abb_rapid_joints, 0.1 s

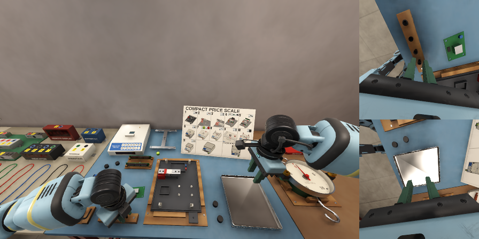R joints 94 59 -84 120 -92 92 150, 389 -265 185, 0 1 -100, 100 1 0, 33. L joints 52 52 -66 131 58 -95 131, 296 216 42, -1 0 -100, 87 -50 0, 19. Torso joints 507. Base. Camera 117 3 602, 84 3 -55, 3 -100 0
T_ROB_R: MoveAbsJ [94.4,58.5,-84.0,119.7,-92.2,91.9,150.3], vmax, fine, tool0;
T_ROB_R: g_MoveTo 33.3;
T_ROB_L: MoveAbsJ [51.6,52.3,-66.1,130.8,58.4,-95.1,130.8], vmax, fine, tool0;
T_ROB_L: g_MoveTo 18.7;
Set_torso [506.7];
Set_base [0.0,0.0,0.0];

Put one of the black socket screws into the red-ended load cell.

T_ROB_R: g_MoveTo 32.8;
T_ROB_L: g_MoveTo 0.0;
